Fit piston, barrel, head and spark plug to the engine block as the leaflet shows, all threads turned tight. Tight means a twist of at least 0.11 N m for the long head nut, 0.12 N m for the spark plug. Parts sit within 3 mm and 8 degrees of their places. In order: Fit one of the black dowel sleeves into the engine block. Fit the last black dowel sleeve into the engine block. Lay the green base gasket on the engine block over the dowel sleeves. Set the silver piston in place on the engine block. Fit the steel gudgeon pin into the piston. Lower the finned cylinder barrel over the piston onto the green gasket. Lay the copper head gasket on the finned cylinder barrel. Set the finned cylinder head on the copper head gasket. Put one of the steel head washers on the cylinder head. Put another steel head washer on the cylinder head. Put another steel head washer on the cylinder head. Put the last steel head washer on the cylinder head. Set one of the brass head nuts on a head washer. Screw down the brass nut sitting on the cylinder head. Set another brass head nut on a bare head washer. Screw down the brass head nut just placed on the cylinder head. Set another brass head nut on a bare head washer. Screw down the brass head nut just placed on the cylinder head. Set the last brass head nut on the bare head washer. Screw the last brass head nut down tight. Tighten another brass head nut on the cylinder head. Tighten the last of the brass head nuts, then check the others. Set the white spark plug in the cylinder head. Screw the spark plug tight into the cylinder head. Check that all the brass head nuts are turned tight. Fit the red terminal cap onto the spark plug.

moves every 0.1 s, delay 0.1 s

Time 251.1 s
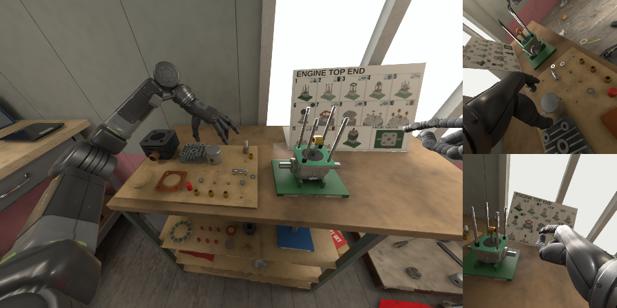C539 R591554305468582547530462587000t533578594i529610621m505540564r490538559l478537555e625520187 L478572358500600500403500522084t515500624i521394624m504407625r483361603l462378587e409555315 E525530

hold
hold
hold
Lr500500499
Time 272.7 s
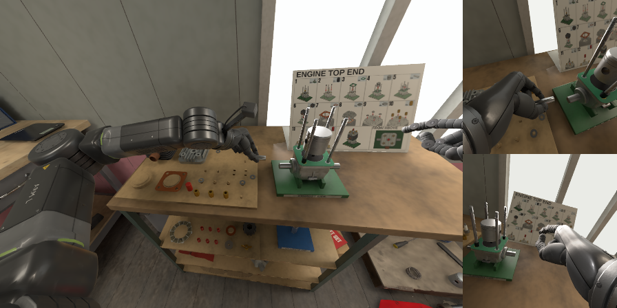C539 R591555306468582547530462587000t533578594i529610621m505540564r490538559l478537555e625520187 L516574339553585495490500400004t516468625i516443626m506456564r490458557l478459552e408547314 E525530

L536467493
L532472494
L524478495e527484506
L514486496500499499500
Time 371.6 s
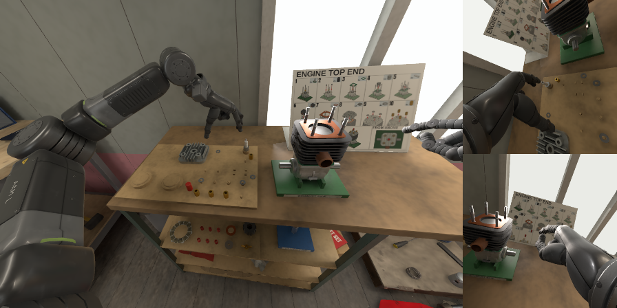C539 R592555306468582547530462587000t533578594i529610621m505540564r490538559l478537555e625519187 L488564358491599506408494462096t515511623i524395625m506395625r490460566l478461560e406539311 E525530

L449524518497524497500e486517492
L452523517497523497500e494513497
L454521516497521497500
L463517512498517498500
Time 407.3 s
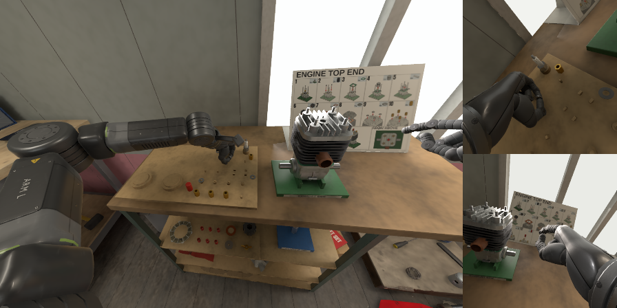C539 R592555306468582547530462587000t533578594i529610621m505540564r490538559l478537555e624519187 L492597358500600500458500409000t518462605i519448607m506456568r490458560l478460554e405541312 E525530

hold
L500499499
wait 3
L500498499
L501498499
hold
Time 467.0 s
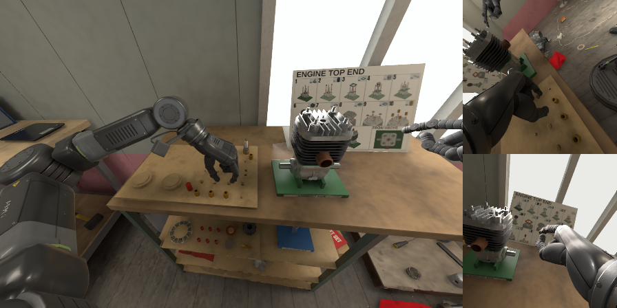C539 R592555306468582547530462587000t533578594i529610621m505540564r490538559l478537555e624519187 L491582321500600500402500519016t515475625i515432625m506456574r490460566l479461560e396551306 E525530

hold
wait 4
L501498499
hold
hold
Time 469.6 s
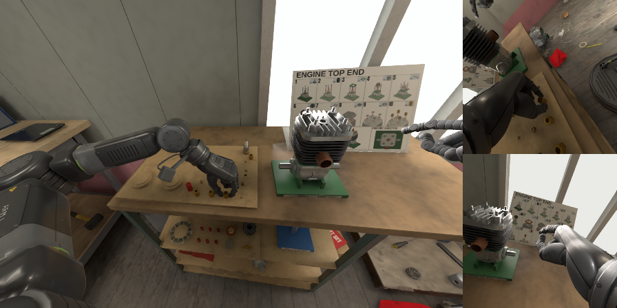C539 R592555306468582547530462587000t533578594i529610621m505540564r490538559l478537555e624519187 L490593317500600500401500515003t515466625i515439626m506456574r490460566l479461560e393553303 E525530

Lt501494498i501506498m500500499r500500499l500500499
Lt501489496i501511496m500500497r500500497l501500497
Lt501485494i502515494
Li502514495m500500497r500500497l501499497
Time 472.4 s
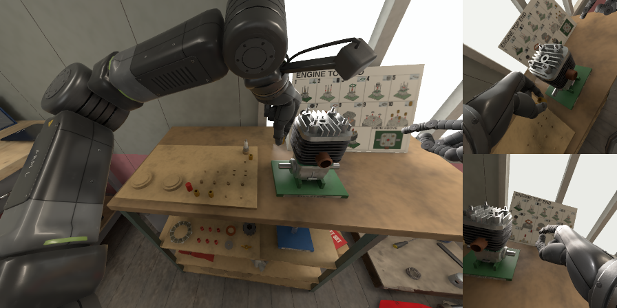C539 R592555306468582547530462587000t533578594i529610621m505540564r490538559l478537555e624519187 L528547322500600500444500417002t515465624i516441625m507455563r490458556l478458551e436519317 E525530

L525472502501477500500
L526472502501476500500
L527474502500477499500
L530480502500477499500e547479477
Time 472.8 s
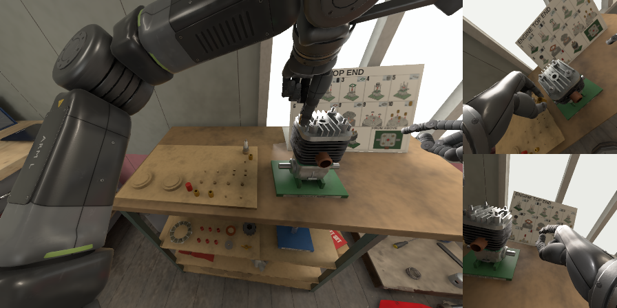C539 R592555306468582547530462587000t533578594i529610621m505540564r490538559l478537555e624519187 L539536323500600500474500403002t515465624i516441625m507455563r490458556l478458551e454508312 E525530

L534487503500478500500e550479471
L537496504501478500500e555487470
L538502504501480500500
L532505504501484500500
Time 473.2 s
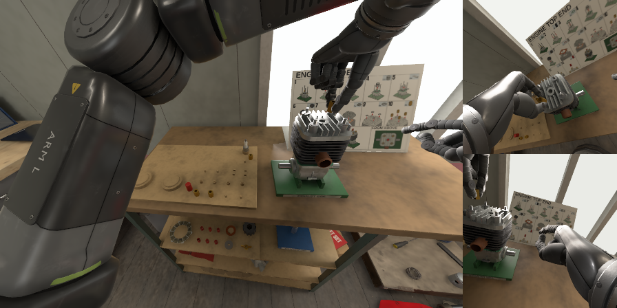C539 R591555306468582547530462587000t533578594i529610621m505540564r490538559l478537555e624519187 L555532324500600500508500400002t515465624i516441625m507455563r490458556l478458551e479501299 E525530

L522503503501489499500
L509502501500494499500
L501500500
hold
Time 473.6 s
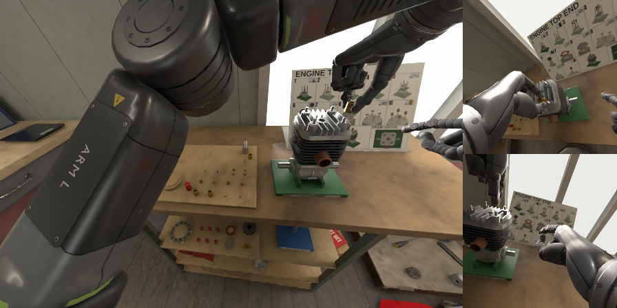C539 R591555306468582547530462587000t533578594i529610621m505540564r490538559l478537555e623519187 L561533325500600500518500402002t515465624i516441625m507455563r490458556l478458551e488503295 E525530

hold
Lt503486495r500499500
hold
hold
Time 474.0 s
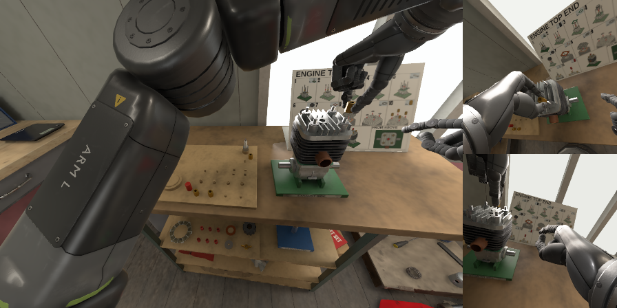C539 R591555306468582547530462587000t533578594i529610621m505540564r490538559l478537555e624519187 L561533325500600500518500402002t516465624i516441625m507455563r490457556l478458551e488503295 E525530

hold
hold
L497499500
hold
hold
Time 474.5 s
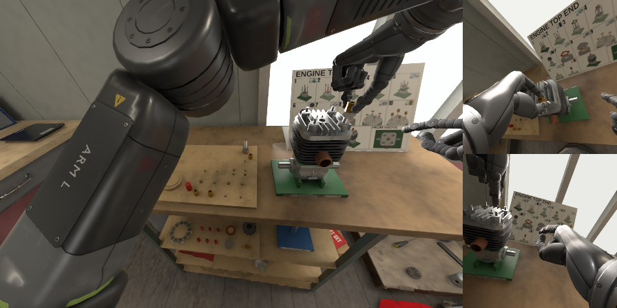C539 R591555306468582547530462587000t533578594i529610621m505540564r490538559l478537555e624519187 L561533325500600500518500402002t516465624i516441625m507455563r490457556l478458551e488503295 E525530

hold
L498503499
L498507499
L499508499
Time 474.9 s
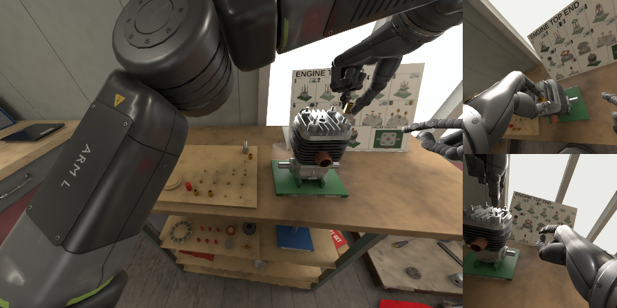C539 R591555306468582547530462587000t533578594i529610621m505540564r490538559l478537555e624519187 L561534325500600500518500402002t516465624i516441625m507455563r490457556l478458551e488503295 E525530

L499507499
L498507499
L498506500
L498504500t501486496i503515495
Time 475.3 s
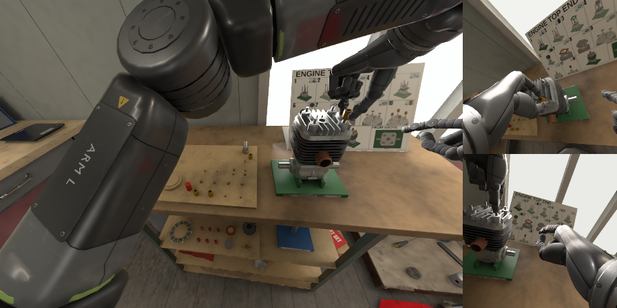C539 R591555306468582547530462587000t533578594i529610621m505540564r490538559l478537555e624519187 L561538325500600500518500402002t516465624i516441625m507455563r490457556l478458551e487505297 E525530

hold
hold
hold
L499500499500504500500
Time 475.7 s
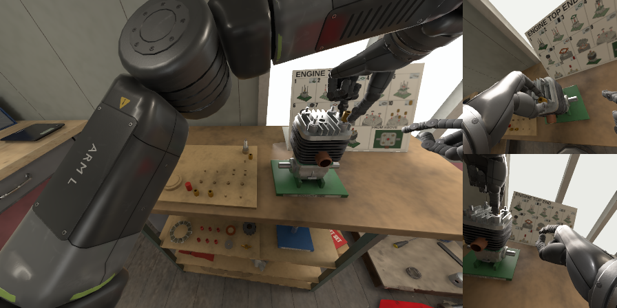C539 R591555306468582547530462587000t533578594i529610621m505540564r490538559l478537555e624519187 L561538325500600500518500402002t516465625i517442625m507455563r490457556l478458551e487505298 E525530

L499500499500509500500
L498500499500515500500
L498500500500520500500e482498510
L498500499500524500500
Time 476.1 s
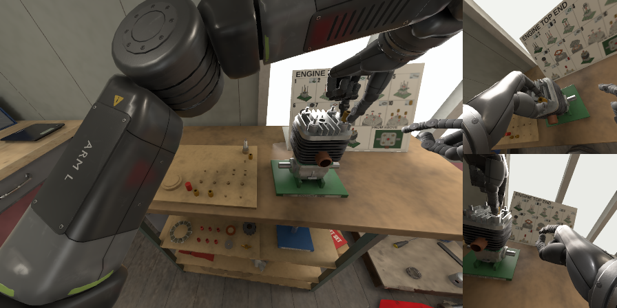C539 R591555306468582547530462587000t533578594i529610621m505540564r490538559l478537555e624519187 L561538325500600500504500400002t517465625i517442625m507455563r490457556l478458551e484505299 E525530

L498500499500526500500
L498500500500525500500
L498500499500521499500
L498500499500516499500
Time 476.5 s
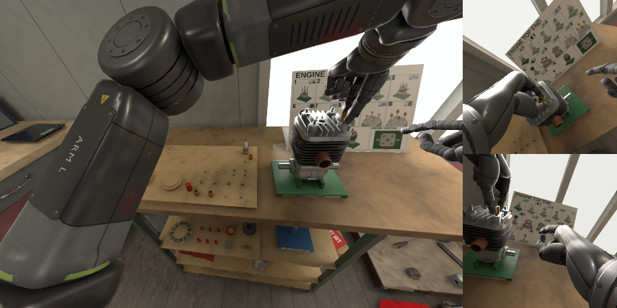C539 R591555306468582547530462587000t533578594i529610621m505540564r490538559l478537555e624519188 L561539325500600500471500404002t517465625i517442625m507455563r490457556l478458551e476506305 E525530

L498500499500511500500
hold
L498500499500502500500
hold
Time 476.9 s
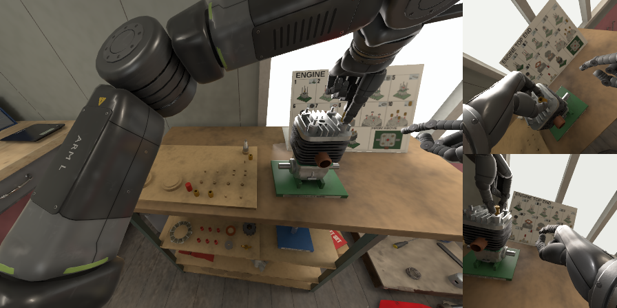C539 R591555306468582547530462587000t533578594i529610621m505540564r490538559l478537555e624519187 L561539325500600501459500409002t517465625i517441626m507455563r490457556l478458551e473508307 E525530

hold
Lt500493498i501507498
Lt499500500i500501500
Lt500501500i500499500
Lt500502500i500499500
Lt500502500i500498500
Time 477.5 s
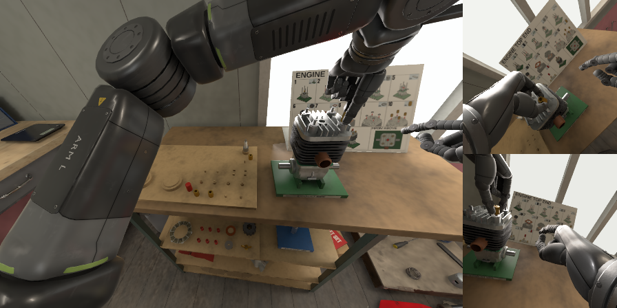C539 R591555306468582547530462587000t533578594i529610621m505540564r490538559l478537555e624519187 L561539325500600500458500409004t517466625i517439626m507455563r490457556l478458551e472508307 E525530

Lt500503500i500498500
Lt499505500i499495500m500501504r500502503l500501503
Li499496499m500502507r500501503
Li499498499m500502507r500502507l501502506
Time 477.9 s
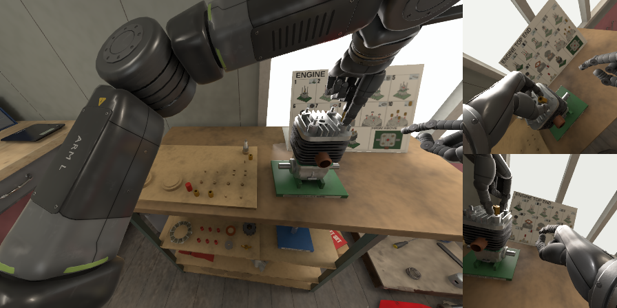C539 R591555306468582547530462587000t533578594i529610621m505540564r490538559l478537555e624519187 L561539325500600500458500409011t516471625i516435626m507456566r490458558l478459553e472508307 E525530

Lm500500505r500501505l501501503
Li499500500m500499505r500500504
Lm500500502r500500502l500500502
L499499500m500500502r500500502
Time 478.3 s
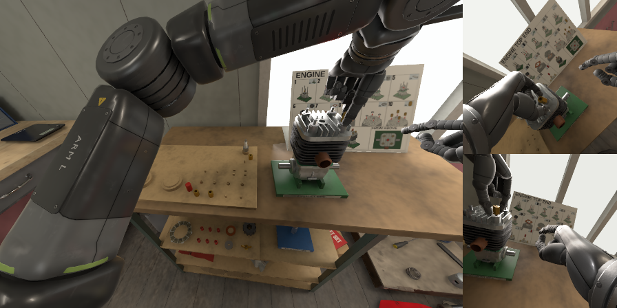C539 R591555306468582547530462587000t533578594i529610621m505540564r490538559l478537555e624519187 L561539325500600500458500409012t516472625i515434625m507457573r490459564l478460556e472508307 E525530

hold
L496499502r500501501l500500502
L490499504m499500501
L485499502l501500501
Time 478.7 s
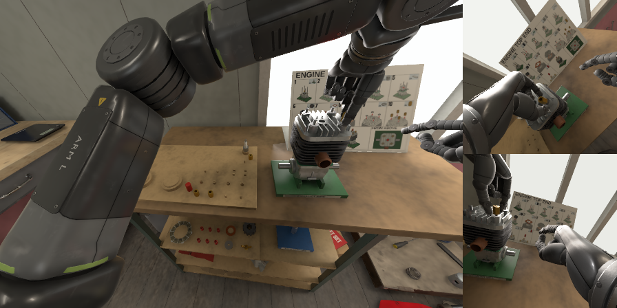C539 R591555306468582547530462587000t533578594i529610621m505540564r490538559l478537555e624519187 L560539326500600500458500409012t516472625i515434625m507457573r490460566l478460559e472508308 E525530

L484499496e486497502
L497499489e499496497
L519499483e521495489
L530499490
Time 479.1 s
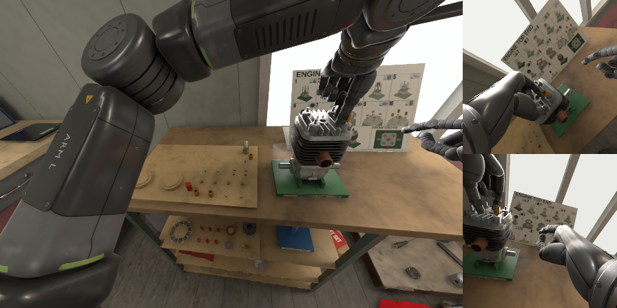C539 R591555306468582547530462587000t533578594i529610621m505540564r490538559l478537555e624519187 L558539324500600500458500409012t516472625i515434625m506457574r490460566l479460559e468507308 E525530

L527499505t499500500
L505499519
L478499524
L465498513
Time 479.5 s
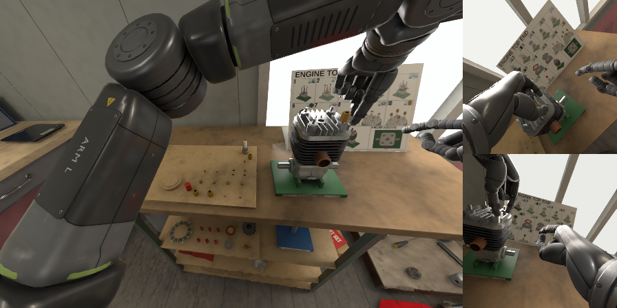C539 R591555306468582547530462587000t533578594i529610621m505540564r490538559l478537555e623519188 L563539328500600500458500409013t519474625i515434625m506457574r490460566l479460559e473508307 E525530

L469499494t496498499
L492499480t497496499
L520499475e521495489
L532499486e532497486
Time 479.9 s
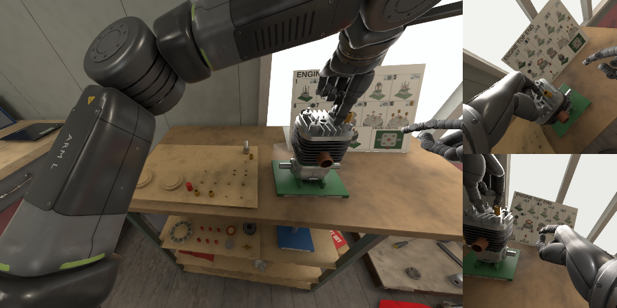C539 R591555306468583547530462587000t533578594i529610621m505540564r490538559l478537555e625519187 L559539323500600501459501409012t515472624i515432626m506457574r490460566l479460559e472507307 E525530

L527499505
L503499520
L477499524
L465499512
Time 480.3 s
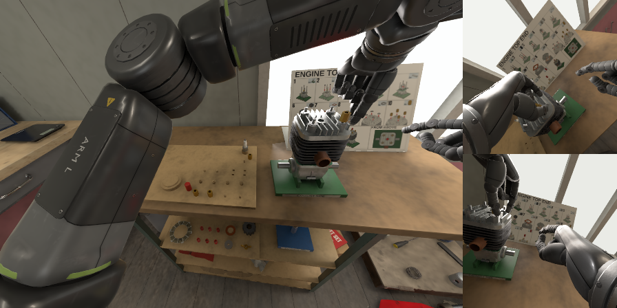C539 R591555306468582547530462587000t533578594i529610621m505540564r490538559l478537555e623519187 L564539327500600500459500409012t516472625i515434625m506457574r490460566l479460559e476508306 E525530

L470499494
L493499480e496494497
L520499475e521495489
L531499486e532498487
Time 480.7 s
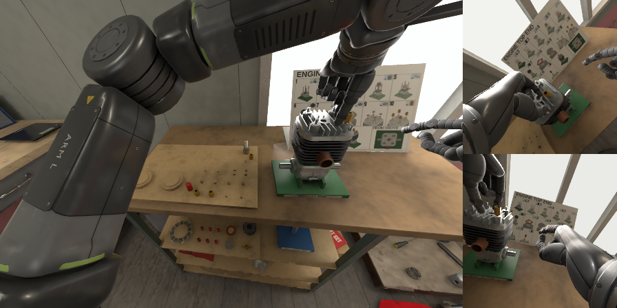C539 R591555306468583547530462588000t533578594i529610621m505540564r490538559l478537555e625519187 L558539324500600500458501409012t515472625i515434625m506457574r490460566l479460559e469507308 E525530

L527499505e526504492
L504499520e505505501
L477499524e481504511
L465498513e469500512
